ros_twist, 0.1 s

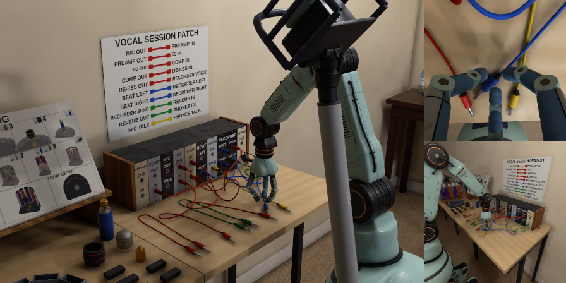R 347 -40 36, -1 0 -100, -55 -84 1, 23, tips 0 -19 147, 17 10 147, -17 10 147. Base. Camera -597 1187 782, 65 -68 -33, -72 -69 0

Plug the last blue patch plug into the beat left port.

twist: {linear: {x: -0.015, y: 0.000, z: -0.006}, angular: {x: 0.00, y: 0.00, z: 0.00}}
gripper: {position: 0.023}
thumb: {thumb_x: 0.000, thumb_y: 0.000, thumb_z: 0.000}
index: {index_x: 0.000, index_y: 0.000, index_z: 0.000}
middle: {middle_x: 0.000, middle_y: 0.000, middle_z: 0.000}
cmd_vel: {linear: {x: 0.000, y: 0.000}, angular: {z: 0.00}}
